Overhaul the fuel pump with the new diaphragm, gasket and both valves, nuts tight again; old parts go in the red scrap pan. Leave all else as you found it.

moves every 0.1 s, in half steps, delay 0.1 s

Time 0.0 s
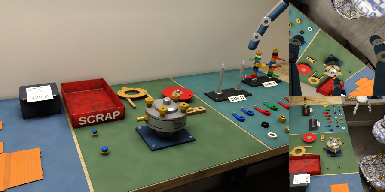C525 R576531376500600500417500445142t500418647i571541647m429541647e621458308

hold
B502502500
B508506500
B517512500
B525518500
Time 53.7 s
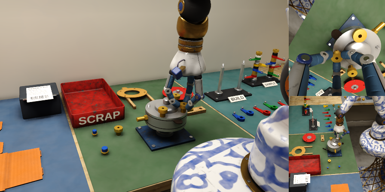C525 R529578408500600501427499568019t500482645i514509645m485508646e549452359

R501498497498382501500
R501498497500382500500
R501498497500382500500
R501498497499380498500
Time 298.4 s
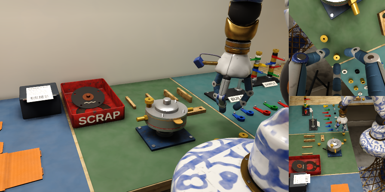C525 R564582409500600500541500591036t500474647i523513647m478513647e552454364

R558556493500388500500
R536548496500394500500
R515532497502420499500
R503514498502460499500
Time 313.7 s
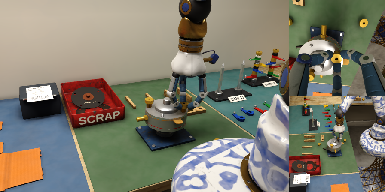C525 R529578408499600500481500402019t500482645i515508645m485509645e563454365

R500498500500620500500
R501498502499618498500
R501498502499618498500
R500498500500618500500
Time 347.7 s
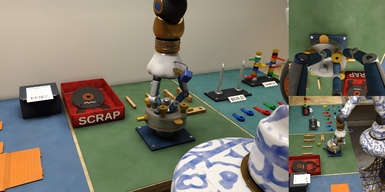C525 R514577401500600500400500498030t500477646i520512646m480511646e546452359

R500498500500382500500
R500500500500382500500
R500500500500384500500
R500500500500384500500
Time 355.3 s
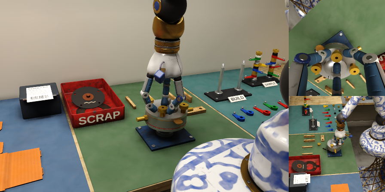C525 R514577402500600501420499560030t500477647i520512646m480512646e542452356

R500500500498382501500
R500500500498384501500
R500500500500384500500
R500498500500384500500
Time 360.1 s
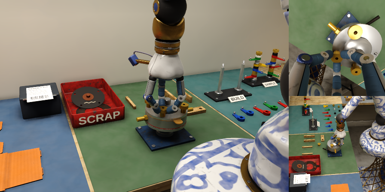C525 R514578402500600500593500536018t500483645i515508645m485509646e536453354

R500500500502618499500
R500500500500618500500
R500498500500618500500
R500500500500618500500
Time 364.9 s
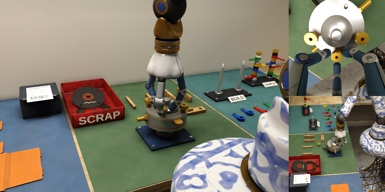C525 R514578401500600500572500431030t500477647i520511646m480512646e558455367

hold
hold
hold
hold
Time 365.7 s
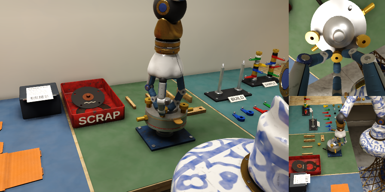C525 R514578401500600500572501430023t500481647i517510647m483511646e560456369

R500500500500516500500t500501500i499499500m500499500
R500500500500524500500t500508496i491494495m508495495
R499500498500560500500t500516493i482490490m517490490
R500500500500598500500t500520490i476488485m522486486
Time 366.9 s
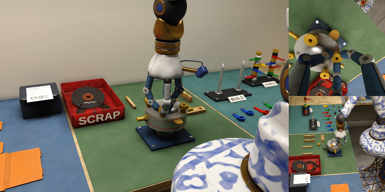C525 R514578401500600500406500466018t500483646i514509646m485509645e549453361

R500498500500618500500
R500498500500618500500
R500498500500620500500
R500498500500620500500
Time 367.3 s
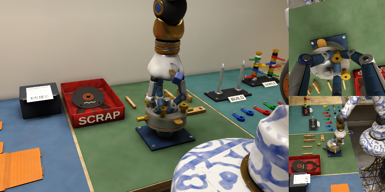C525 R514578401500600500414500552018t500483646i514509646m485509646e546453359

R500498500500618500500
R500498500500618500500
R500498500500620500500
R500498500500618500500
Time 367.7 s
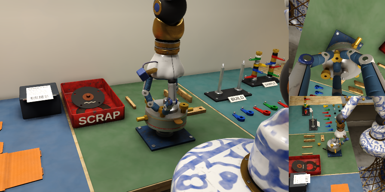C525 R514578401500600500476500597016t500484646i514508646m486509645e543453357

R500498500500618500500
R500500500500618500500t500516491m519488488
R500500500500618500500
R502498499500618500500
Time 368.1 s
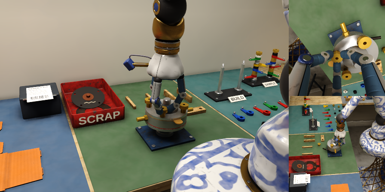C525 R514578402500600500569500573018t500483646i514509646m485509646e539453355

R502500499500618500500
R502500499499618498500
R502498499499620498500
R500500500502618499500t500517491i479488486m519488488
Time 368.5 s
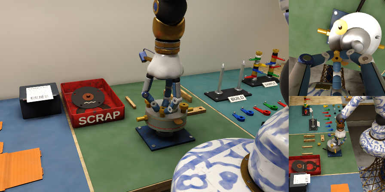C525 R514578402500600500600500492015t500484645i514507645m486508645e535453352

R499500498502618499500e472504483
R500498500500618500500
R500500500500618500500
R502500499500612500500i474491485m517483488e458514475
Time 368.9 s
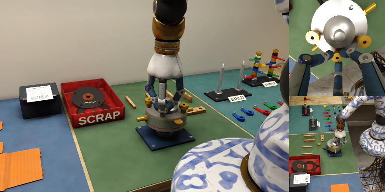C525 R514578402500600501566501425018t500484646i516504645m488513645e530454350

R501500497500570500500i474496485m514478487
Ri474499487m513476488
R502500499500500500500i472502487m512476488
hold
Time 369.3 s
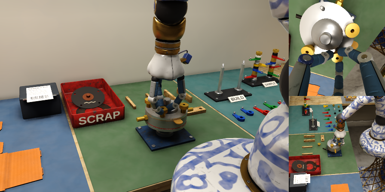C525 R514578402500600501530501405018t500484646i517501645m488513646e525456346

Ri472503487m513476487
hold
Ri472503486
R499500498t500517491i474500487m516479487
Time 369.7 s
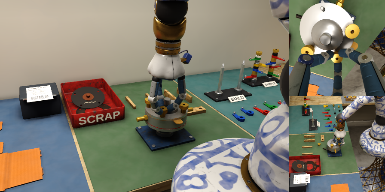C525 R515578402500600501530501405018t500484646i514507645m485511646e525456346

R497478499t500509496i489497495m509491495e503494483
R497442499t500501500i501497500m501501500e511486459
R500430507500474500500t500496501i505496501m499504501e510488457
R504446521500436500500t500487503i513503503m490508503e515492486
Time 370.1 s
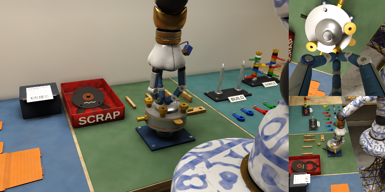C525 R515568402500600501537501407011t500486645i511505644m488509645e527454340

R508468545500406500500t500488502i512507502m490505502
R514486569499392498500t500491501i508507501
R516504583501386497500i505505501m495501500
R515518586500386500500
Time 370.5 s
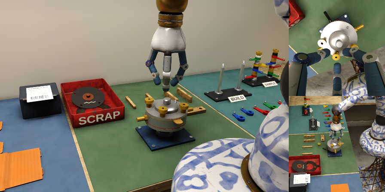C525 R517564413500600500586500449034t500475647i522511646m479514647e528454345

R516526583501386502500i501502500
R515534581501384502500i500501500
R514540577501384502500
R515546574501384502500
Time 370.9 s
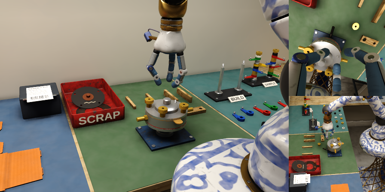C525 R520572433501600499590500543037t500474647i523513646m477513647e527463367

R513554568503386501500
R511562564503386501500
R508562549501386502500
R507562536501384502500
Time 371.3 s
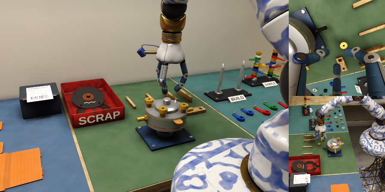C525 R522583445501600500537500593037t500474647i523513646m477513647e530470379

R504552521501390502500
R502538511501398502500
R499524503501428502500
R500510500501468502500
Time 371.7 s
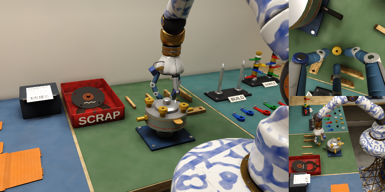C525 R523594450500600500461500592037t500474647i523513646m477513647e536477389

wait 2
R500498500
hold
R500498500
hold
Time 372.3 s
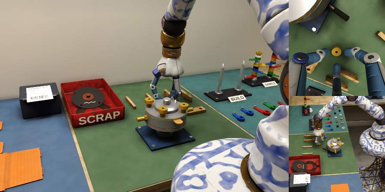C525 R523594450500600500454500589037t500474647i523513646m477513647e537477390

hold
R500502500
R502516499
R502532499
R502534499
R502528499
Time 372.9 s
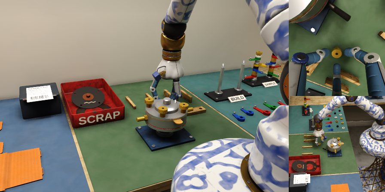C525 R523598450500600500454500589037t500474647i523513646m477513647e537479391

R500514500502500499500
R500504500
hold
hold
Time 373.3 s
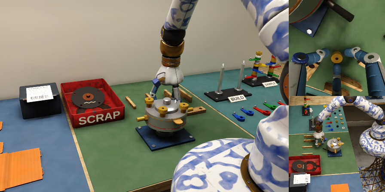C525 R523601449500600501454499589037t500474647i523513646m477513647e536481393

Rt500506500i495498500m505497500
R500500500t500511500i490495500m510494500
Rt500503499i496498499m504498499
Rt500501500i499499500m501499500
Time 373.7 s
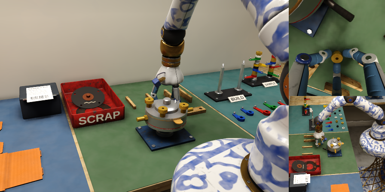C525 R523601450500600501454499589024t500481647i517510647m482510647e536481393

Rt500502499i499499499m502499499
Rt500507498i493496497m508495497
Rt500511496i488493494m513493494
Rt500511495i486492493m514492493
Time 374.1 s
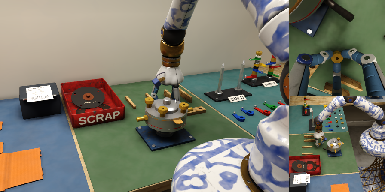C525 R523602450500600501454499589020t500482646i516509646m484509646e536481393

R500480500
R500448500t500510496i487493494
R501436497500478500500
R501450497500440500500
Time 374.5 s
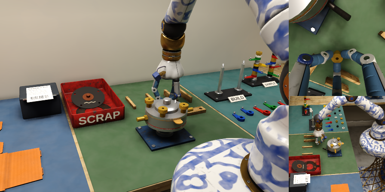C525 R523594450500600501452499588019t500483646i516509646m485509646e537478391

R501464494499410498500
R502466489499394498500
R501462480498388501500
R501460473498384501500
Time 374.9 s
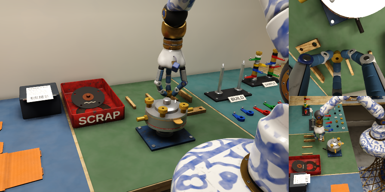C525 R524586448500600501408500538019t500483646i516509646m485509646e543472388

R503460467500384500500
R504464462500386500500
R504466459500386500500
R504468459499386498500
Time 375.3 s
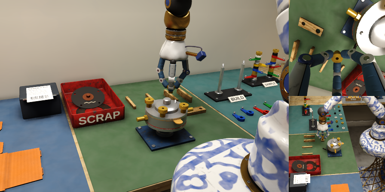C525 R524578440500600501411500454019t500483646i516509646m485509646e552466382

R503472457499386498500m512491494
R504476455498386501500
R505480456498386501500
R504486459500384500500
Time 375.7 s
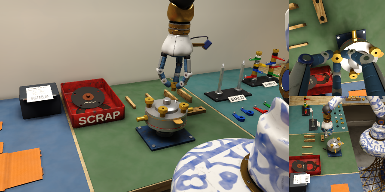C525 R525572431499600501476501403019t500483646i515509646m485509646e559460376

R503496465499390498500
R501506473497398499500e544508509
R502512484498424501500e554520524
R502516496500464500500e538518521
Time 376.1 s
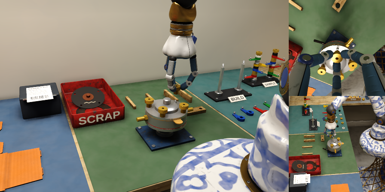C525 R526572423500600500557500418019t500483646i515509646m485509646e570460375

R499512498500492500500e514512515
R497506499
hold
hold
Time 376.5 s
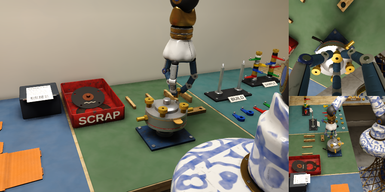C525 R525574423500600500560500420019t500483646i515509646m485509646e571462377

hold
R500502500
R500506500
R500510500e509510511
R500510500e515512512
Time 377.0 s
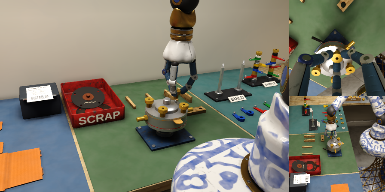C525 R525575423500600500560500420019t500483646i515509646m485509646e572463378

R500510500e509510511
R500510500
R500508500
hold
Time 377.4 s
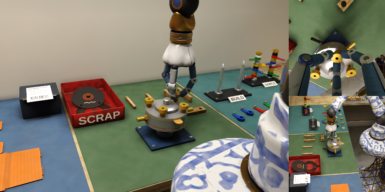C525 R525578423499600500560500420019t500483646i515509646m485509646e573464380

hold
Rt500508496i491495496m510494495
Rt500503499i497498499m503498499
Rt500499500i501500500m499500500
Rt500499500i501501500m499501500
Rt500498500i501501500m498501500
Rt500498500i502501500m498501500
Rt500496500i503502500m496502500
hold
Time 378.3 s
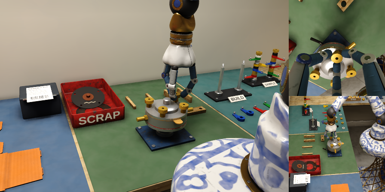C525 R525578423499600500560500420026t500479647i518510646m482510647e573464380

Rt500497500
Ri501501500m499501500
Ri501501500
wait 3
R502500499500504500500t500505500i496498500m504498500
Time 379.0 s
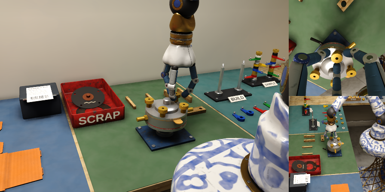C525 R525578423499600500560500420032t500476647i521512646m479512647e573464380

R502502499500508500500
R500502500500512500500t500505500i496498500m504498500
R500500500500514500500t500505500i496498500m504497500
R500498500500516500500t500501500i500499500m501500500
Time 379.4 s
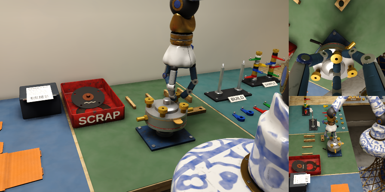C525 R525578423499600500553500415023t500481647i517510646m483510647e573464380

R500500500500524500500t500506497i494496497m507496496
R500500500500560500500t500512494i487492493m514492492
R500500500500596500500t500515492i482490489m517489489
R500498500500614500500i483491490m516489490
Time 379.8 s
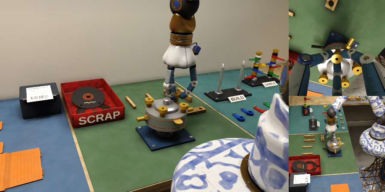C525 R525578423499600500523500403019t500482646i515508646m485509646e570463379

R500498500500618500500
R502498499500620500500
R502498499500620500500
R500498500499618498500
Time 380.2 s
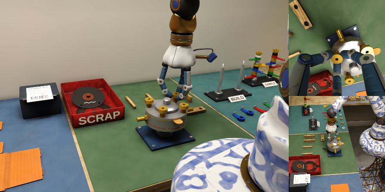C525 R525578423499600500439500421018t500483646i515509645m485509646e563460376

R500498500499618498500
R500498500500618500500
R502498499500618500500
R502498499500618500500
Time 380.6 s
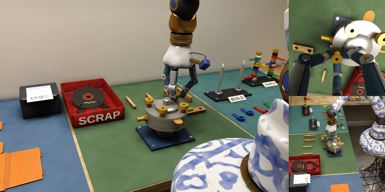C525 R526578423499600500400499509018t500483646i515509645m485509646e555458373

R500498500499618498500
R500498500499618498500
R500498500500618500500
R502498499502618499500
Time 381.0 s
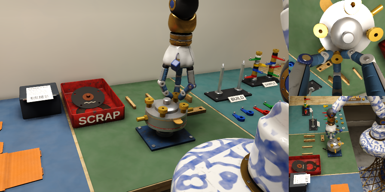C525 R526578424500600500444500583018t500483646i515509645m485509645e549458371

R502498499500618500500
R500498500500618500500
R500498500500618500500i483492491m515488491
R500498500500620500500
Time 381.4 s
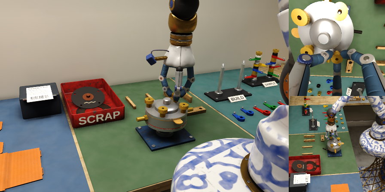C525 R526578424500600500529500596018t500483646i515509645m485509646e543458368

R502498499500618500500
R502498499500618500500
R500498500500618500500
R500498500500618500500
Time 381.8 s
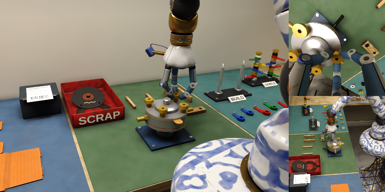C525 R526578424500600500588500547018t500483646i515509645m485508646e539458367

R501498497499618498500
R501498497499620498500
R500498500502618499500
R500498500502618499500e476504489
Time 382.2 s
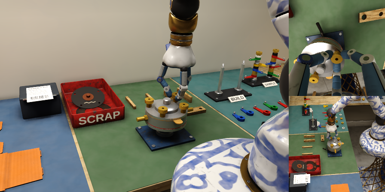C525 R526578424500600500587500451018t500483646i514509645m485508646e532459364

R500498500500618500500
R500498500500618500500i485490491m516489490
R499498498500610500500e447518482
R500498500500570500500
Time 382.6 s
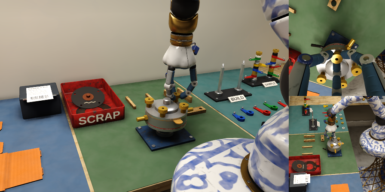C525 R526578424500600501528501404019t500483646i514509645m485508646e527460363

hold
R500498500500504500500
R500498500t500511495i487493493m513491492
Rt500509496i489495494m510492494
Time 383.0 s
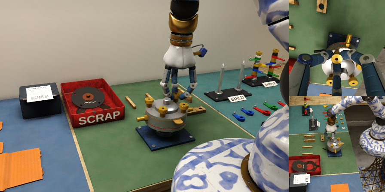C525 R526578423500600501508501400018t500482646i515508645m485508646e522462361

R500498500500498500500t500507497i492496496m508494496
R500496500500494500500t500503499i497498499m503498499e492502495
R500494500499486498500t500499500i500499500m499500500e490504495
R500496500500472500500i501500500m499500500e493502497
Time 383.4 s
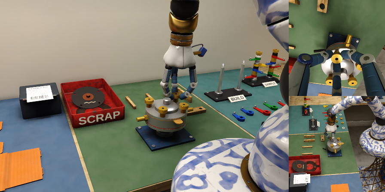C525 R526578424500600501511501401020t500482646i515509646m484509646e521463361

R500498500500456500500t500498499i501500499m499501499
R500498500500426500500t500498499i502501499m499501499
R500496500500398500500
R502496499500384500500t500499500m499501500e545482511
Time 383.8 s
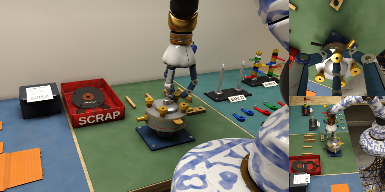C525 R526577424500600500553500415025t500479646i518510646m483510646e522462361

R500498500500382500500t500499501i501500501m498501501
R500500500500382500500t500498501i502501501m498501501
R500500500501384502500m498501501
R500500500498384501500
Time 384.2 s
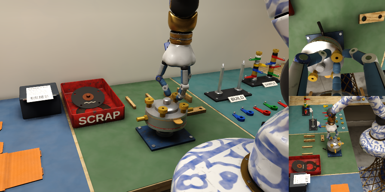C525 R526577423500600501600500498029t500477646i519511646m481511646e532459364

R500498500500382500500m499501500
R500500500500382500500
R502500499500382500500
R500498500498384501500
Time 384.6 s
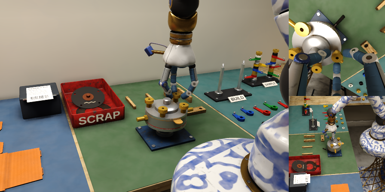C525 R526577423501600501565499576030t500477646i520511646m480512646e538458366

R500498500498384501500
R500500500500384500500
R500500500500382500500
R500500500500382500500
